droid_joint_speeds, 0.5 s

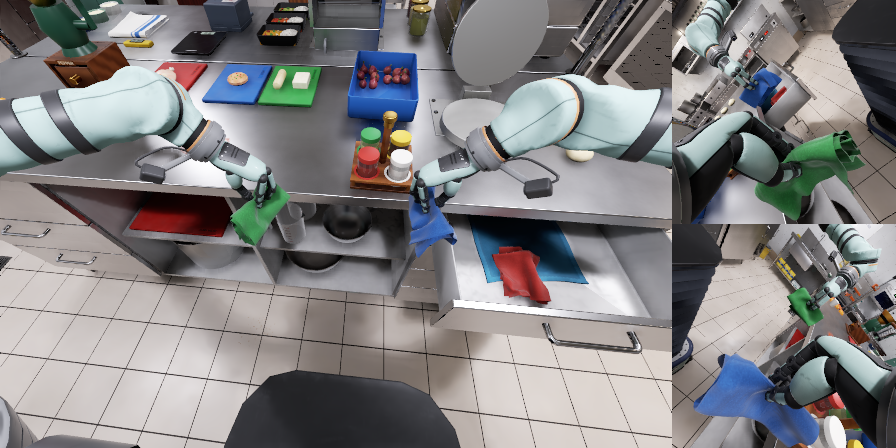R joints 93 70 -82 110 -74 57 123, 457 -116 965, 0 1 -100, 1 100 1, 2, tips 12 24 106, 20 37 104, 2 40 106. L joints 77 79 -64 113 137 -67 -27, 446 181 964, 0 -1 -100, -4 100 -1, 2, tips 12 -24 105, 21 -38 104, 4 -41 105. Torso joints 213. Base. Head 6 46. Camera 156 8 1324, 57 7 -82, 10 -100 -2

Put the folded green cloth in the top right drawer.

[0.00, 0.00, 0.00, 0.00, 0.00, 0.00, 0.00, 1.00, 0.000, 0.000, 0.000, 0.000, 0.000, 0.000, 0.000, 0.000, 0.000, 0.00, 0.00, 0.00, 0.00, 0.00, 0.00, 0.00, 1.00, 0.000, 0.000, 0.000, 0.000, 0.000, 0.000, 0.000, 0.000, 0.000, 0.000, -0.004, -0.318, 0.007, 0.00, 0.00]
